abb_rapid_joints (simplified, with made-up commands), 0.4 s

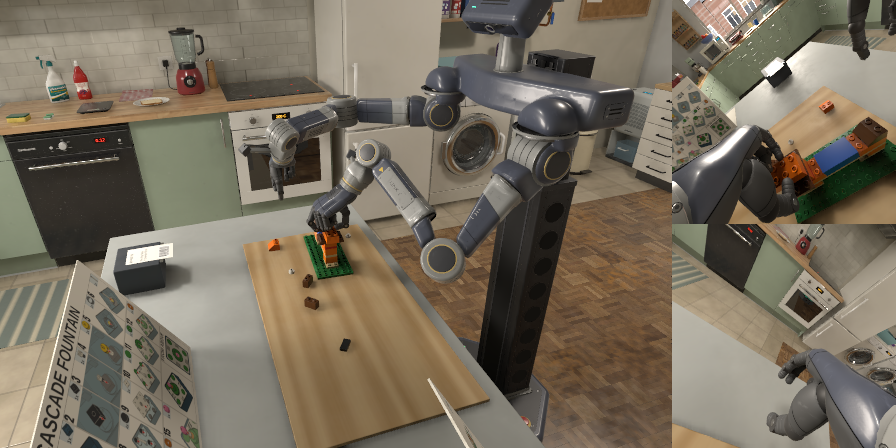R joints 31 87 -87 67 57 -115 125, 562 -300 130, -1 0 -100, -9 -100 0, 50, tips 15 14 124, 24 79 126, 7 79 125, -10 40 66, -21 39 59. L joints 2 51 -54 98 16 -102 54, 486 -34 113, -2 -5 -100, -100 8 1, 16, tips 17 -25 107, 17 -66 108, 7 -44 64, -10 -43 57, -22 -42 52. Torso joints 565. Base. Camera 767 972 699, -25 -84 -47, -95 30 -3
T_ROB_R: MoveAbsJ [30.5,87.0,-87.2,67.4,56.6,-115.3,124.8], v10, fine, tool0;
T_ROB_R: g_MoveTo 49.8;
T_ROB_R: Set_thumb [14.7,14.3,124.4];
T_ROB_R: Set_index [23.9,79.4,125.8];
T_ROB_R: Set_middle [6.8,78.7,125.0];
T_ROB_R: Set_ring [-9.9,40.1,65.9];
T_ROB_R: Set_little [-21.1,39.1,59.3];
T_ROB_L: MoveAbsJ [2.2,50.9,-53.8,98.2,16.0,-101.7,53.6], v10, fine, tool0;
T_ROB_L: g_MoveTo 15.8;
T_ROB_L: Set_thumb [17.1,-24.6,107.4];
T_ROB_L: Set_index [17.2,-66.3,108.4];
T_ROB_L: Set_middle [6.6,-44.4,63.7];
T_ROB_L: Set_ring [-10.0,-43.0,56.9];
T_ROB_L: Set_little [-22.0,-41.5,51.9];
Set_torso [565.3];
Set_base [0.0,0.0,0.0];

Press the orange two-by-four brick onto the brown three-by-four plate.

T_ROB_R: MoveAbsJ [30.3,87.0,-87.2,66.9,56.6,-115.2,124.5], v10, fine, tool0;
T_ROB_R: Set_thumb [14.8,13.5,124.3];
T_ROB_R: Set_index [23.8,79.5,125.8];
T_ROB_R: Set_middle [6.8,78.8,125.0];
T_ROB_R: Set_ring [-9.9,40.1,66.0];
T_ROB_R: Set_little [-21.2,38.9,58.4];
T_ROB_L: MoveAbsJ [2.7,49.3,-54.6,97.7,14.9,-100.0,53.5], v30, fine, tool0;
T_ROB_L: g_MoveTo 1.2;
T_ROB_L: Set_thumb [18.1,-40.6,100.4];
T_ROB_L: Set_index [20.2,-49.3,99.4];
T_ROB_L: Set_middle [6.6,-45.4,62.7];
T_ROB_L: Set_ring [-10.0,-43.2,56.7];
T_ROB_L: Set_little [-22.0,-41.5,50.9];
Set_base [0.0,0.1,0.0];
